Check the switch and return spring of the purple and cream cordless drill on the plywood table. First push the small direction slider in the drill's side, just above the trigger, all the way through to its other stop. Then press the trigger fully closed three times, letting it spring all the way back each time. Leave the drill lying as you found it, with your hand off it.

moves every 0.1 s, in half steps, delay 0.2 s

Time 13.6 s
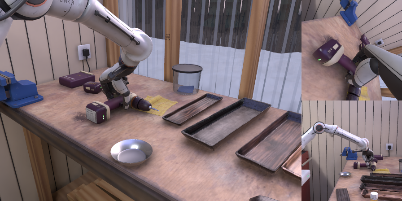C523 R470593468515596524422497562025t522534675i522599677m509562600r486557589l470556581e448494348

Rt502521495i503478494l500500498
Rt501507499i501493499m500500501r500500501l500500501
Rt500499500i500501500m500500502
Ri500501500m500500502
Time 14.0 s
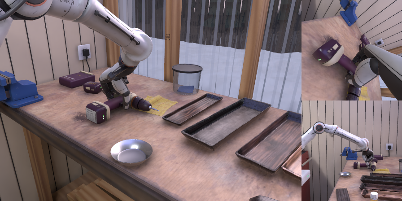C523 R470593468515596524422497562025t522534676i522599678m509562596r486558585l470557577e448494348

Rt500499500i500501500r500500501
Rt500501499i500501499
Rt500498500i500504500m500500502r500500501l500499501
Rt500493500i500509500m500500504r500500503l500500502
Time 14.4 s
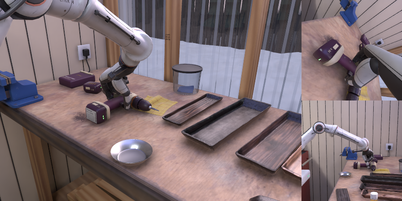C523 R470593468515596524422497562033t522528676i522603678m509562598r486558587l470557579e448494348

Rt500493500i500509500m500500505l501498504
Rt500494500i500505500m500500505r499500503
Rt500498500i500501500r499500503l500500503
Rl500500502
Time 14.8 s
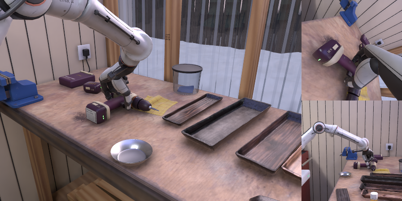C523 R470592468515596524422497562044t521521676i522612678m509562602r487557590l470556582e448494348

Rt500505500i500498500m500500501r500500502
Rt500511500i500492500
Rt500513500i500488500
Rt500506500i500488500
Rt500497500i500489500
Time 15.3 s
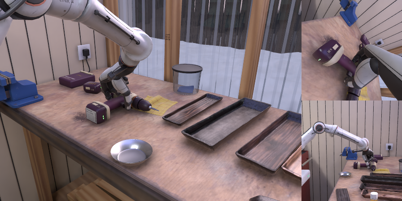C523 R470593468515596524422497562039t522525676i522609678m509562605r486557593l470555584e448494348

Rt500505499i500495499
Rt501520496i502486496m500500496r500500496l500501497
Rt502533493i503476493m500499495l501501496
Rt503530492i504473492m500500495r500500496
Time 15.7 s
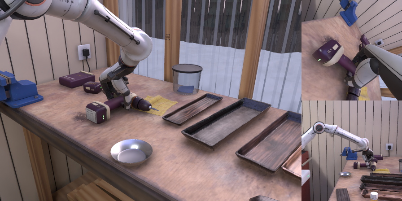C523 R470592468515596524422497562034t521525677i521601678m509562605r486557594l470555585e448494348

Rt502528493i504471492m500500495r500500496l501501496
Ri504470492m500500496r500500496
Rm500500496r500501496l501501497
Rm500500496r500501496l500501497
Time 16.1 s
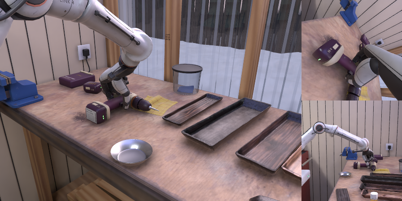C523 R470593468515596524422497562024t522535676i522599677m509562599r486557588l470556580e449494348

hold
Rm500500496r499501496l500501497
hold
Rm500501497r500501497l500501497
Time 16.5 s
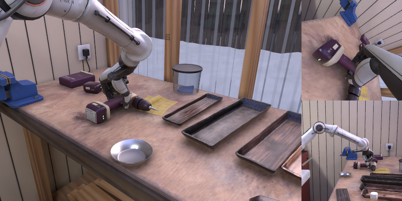C523 R470593468515596524422497562025t522534676i522599678m509562594r486558584l470558576e448494348

Rm500502498r500502498l500501498
hold
hold
Rt502522495i503476494
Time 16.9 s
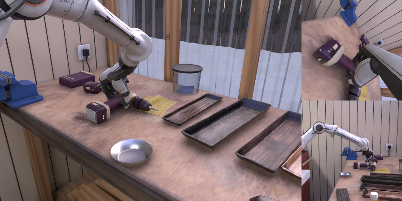C523 R470593468515596524422497562025t522534676i522599678m509563590r486559580l469559573e448494348

Rt501509498i501491498
Rt500499500i500501500
Rt500499500i500501500
Rt500499500i500501500
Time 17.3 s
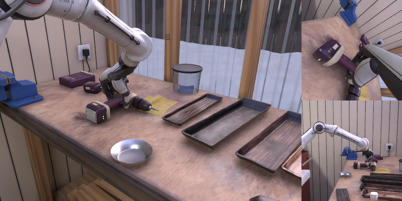C523 R470593468515596524422497562026t522534676i522599678m509564589r486560580l469559572e448494348

Rt500501500i500501500
Rt500498500i500503500m500499502r500499502l500499501
Rt500493500i500509500m500499508r500498506l501498505
Rt500492500i500509500m500499508r500499505l500498504
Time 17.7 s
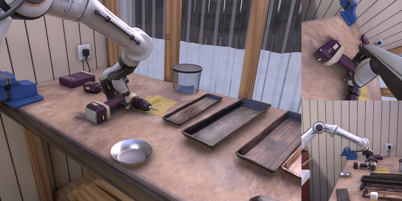C523 R470593468515596524422497562034t522528676i522603678m509564589r486560580l469559572e448494348

Rt500493500i500505500m500500509r500498509l501498507
Rt500498500m500500508r500499507l500499505
Rt500501500r500499506l500500504
R502496496t499500500i500502500m500500504r500500503l501500502
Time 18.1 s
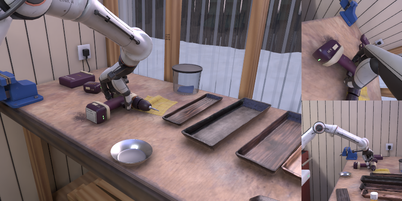C523 R470592468515596524422497562046t522520677i522612678m509562598r486558586l469557578e448494348

R500482496t500493500i500507500r500500502l501500502
R500466496t500488500i500513500r500500502l501500502
R500446494t500487500i499513500l500500502
R498432488l500499502
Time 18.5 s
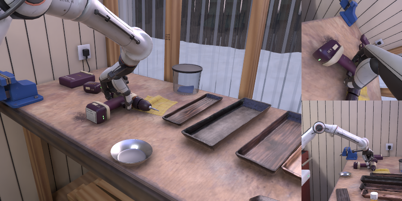C523 R470591468515596524422497562048t521519677i522614678m509562605r486557593l470556582e448493348

R495418480i500503500
R493412468
R489416454l501500500
R484422442
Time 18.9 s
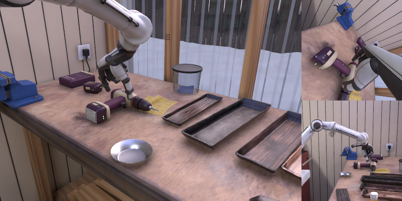C523 R469577466515596524422497562067t521506677i521627678m509562605r486557594l469555585e446488343

R482438434
R482456432
R484474442
R489484456
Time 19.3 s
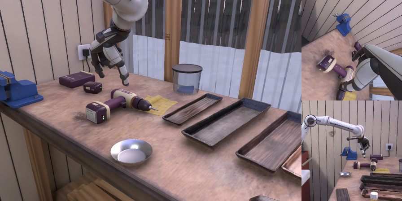C523 R466561455516596525422497562068t521506677i522627678m509562605r486557594l470556585e441478331

R493494474
hold
hold
hold
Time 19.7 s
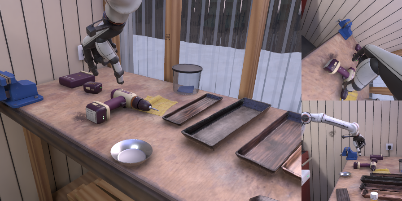C523 R464557446515596525422497562068t521506677i522627678m509562605r486557594l470556585e438473323

hold
hold
hold
hold
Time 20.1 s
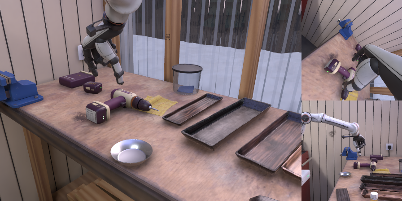C523 R464558445515596524422497562068t521506677i522627678m509562605r486557594l470556585e438473323

hold
hold
hold
hold
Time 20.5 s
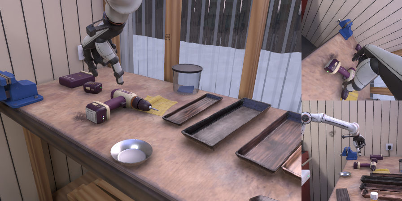C523 R464558445515596524422497562068t521506677i522627678m509562605r486557594l470556585e438474323

hold
hold
hold
hold
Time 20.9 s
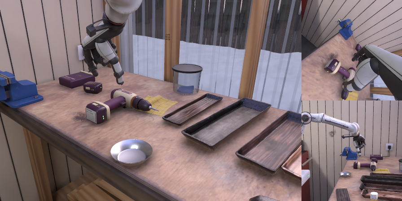C523 R464558445515596524422497562068t521506677i522627678m509562605r486557594l470556585e438474323

done
